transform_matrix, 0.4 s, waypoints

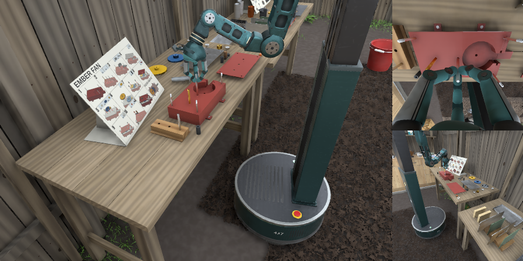R 435 98 961, 0 0 -100, -71 -71 0, 3, tips 0 -9 152, 9 5 152, -8 5 152. Base. Camera 161 1105 1543, 22 -74 -64, -97 -23 -6
matrix: 0.709 -0.705 0.003 0.435 -0.705 -0.709 0.002 0.098 0.001 -0.003 -1.000 0.961; gripper: 0.003; thumb: 0.000 -0.009 0.152; index: 0.009 0.005 0.152; middle: -0.008 0.005 0.152
base: 0.000 0.000 0.000

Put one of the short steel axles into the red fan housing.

matrix: 0.709 -0.705 0.003 0.435 -0.705 -0.709 0.002 0.098 0.001 -0.004 -1.000 0.949; gripper: 0.000; thumb: 0.000 -0.002 0.148; index: -0.001 -0.001 0.146; middle: 0.001 0.000 0.146
